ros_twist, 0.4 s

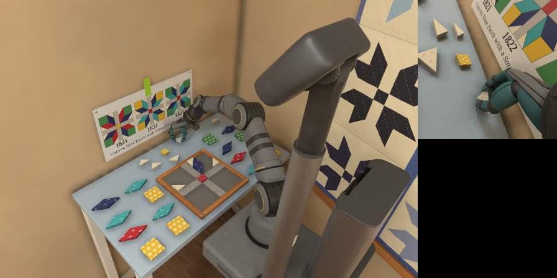R 626 -96 838, 0 0 -100, 82 57 0, 22, tips 13 22 104, 18 54 105, 3 59 106. Base. Camera -220 557 1691, 55 -55 -63, -70 -72 1

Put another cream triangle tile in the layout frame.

twist: {linear: {x: -0.112, y: 0.035, z: 0.075}, angular: {x: 0.00, y: 0.00, z: 0.37}}
gripper: {position: 0.007}
thumb: {thumb_x: 0.000, thumb_y: 0.000, thumb_z: 0.000}
index: {index_x: 0.000, index_y: 0.000, index_z: 0.000}
middle: {middle_x: 0.000, middle_y: 0.000, middle_z: 0.000}
cmd_vel: {linear: {x: 0.000, y: 0.000}, angular: {z: 0.000}}
